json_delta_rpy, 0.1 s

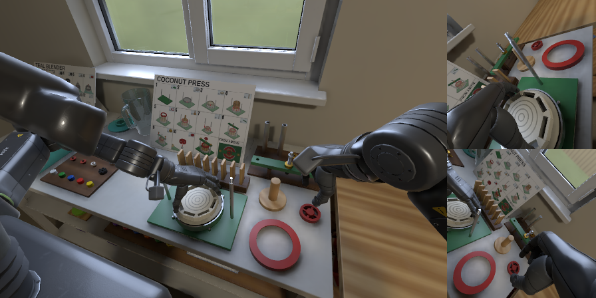R 415 -285 958, 0 0 -100, 90 44 0, 21, tips 15 22 124, 15 72 125, 6 43 74, -10 40 66, -21 39 60. L 418 -9 798, -2 -8 -100, -71 70 -4, 96, tips 15 19 120, 21 -112 120, 4 -112 123, -13 -110 120, -28 -105 102. Base. Camera 113 -221 1288, 71 29 -64, 35 -94 -4

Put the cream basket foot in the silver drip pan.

{"left": {"position": {"x": 0.4, "y": -0.8, "z": -2.2}}}
